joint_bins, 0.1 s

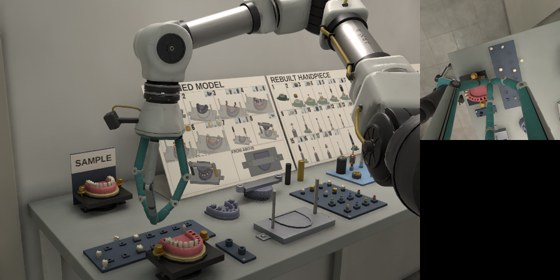R joints 12 121 -4 115 -61 71 -57, 436 -372 90, 7 4 -100, -22 -97 -5, 1, tips 0 -8 200, 6 4 200, -4 2 199. Torso joints 213. Base. Camera 390 366 417, -6 -97 -25, -100 6 1

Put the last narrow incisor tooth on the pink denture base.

144 120 121 138 121 133 100 0 128 128 128 128 128 128 128 128 128 128 128 128 128
